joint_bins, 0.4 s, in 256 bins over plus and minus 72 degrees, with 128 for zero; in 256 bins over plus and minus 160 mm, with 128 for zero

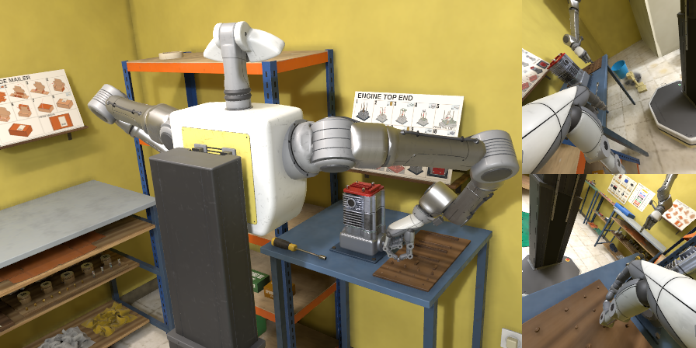R joints 63 58 -105 84 -40 47 70, 493 -214 52, -4 2 -100, -39 92 3, 0, tips 18 41 123, 19 60 124, 7 47 70, -11 45 61. L joints 17 102 -67 141 81 -16 -36, 311 359 117, 0 0 -100, -30 95 0, 74, tips 9 10 133, 16 -112 134, 6 -47 81, -11 -43 72. Torso joints 874. Base. Camera -827 -788 817, 73 61 -31, 62 -78 -8

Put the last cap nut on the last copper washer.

143 131 129 136 127 139 137 0 128 128 128 128 128 128 128 129 128 128 129 127 128 128 128 128 128 128 128 182 128 128 128 128 128 128 128 128 128 128 128 128 128 128 128 128
